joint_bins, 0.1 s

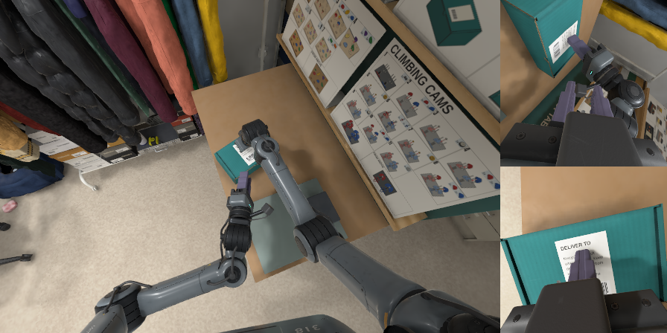R joints 24 -10 -14 67 -2 -75 -8, 608 -43 88, 28 15 -95, 46 -89 0, 0. L joints 12 19 -81 109 65 -33 111, 426 -25 200, 92 -23 -32, 37 20 91, 26. Torso joints 768. Base. Head -9 69. Camera 215 -8 855, 36 -5 -93, -15 -99 0

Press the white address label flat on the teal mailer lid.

128 128 128 131 128 126 128 0 128 128 128 128 128 128 128 71 128 128 128 128 128 128
